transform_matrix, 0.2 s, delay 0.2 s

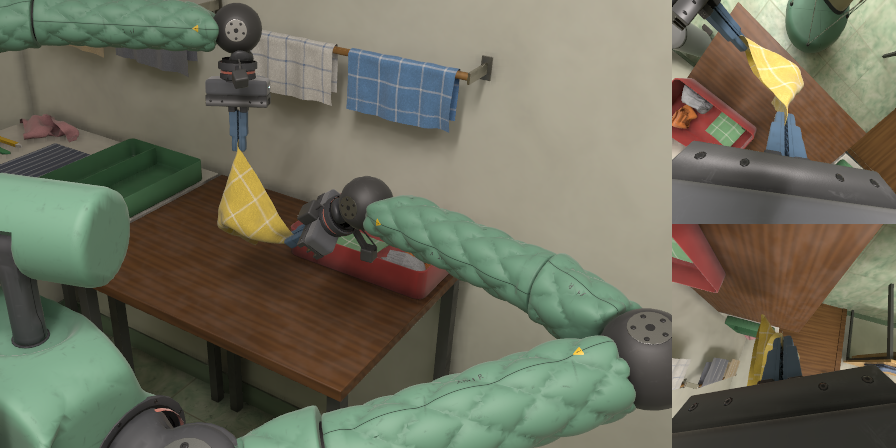R 608 19 206, 9 78 -62, -89 -23 -41, 2. L 643 169 342, -15 -9 -98, -50 86 -1, 2. Camera -357 -710 903, 73 48 -48, 56 -83 2
right matrix: 0.456 -0.886 0.088 0.608 -0.587 -0.225 0.778 0.019 -0.669 -0.406 -0.623 0.206; gripper: 0.002
left matrix: -0.852 -0.503 -0.148 0.643 -0.494 0.865 -0.093 0.169 0.174 -0.006 -0.985 0.342; gripper: 0.002

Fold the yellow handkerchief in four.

right matrix: 0.383 -0.918 0.098 0.611 -0.703 -0.221 0.677 0.002 -0.600 -0.328 -0.730 0.226; gripper: 0.003
left matrix: -0.708 -0.671 -0.220 0.643 -0.621 0.740 -0.257 0.170 0.335 -0.046 -0.941 0.320; gripper: 0.003
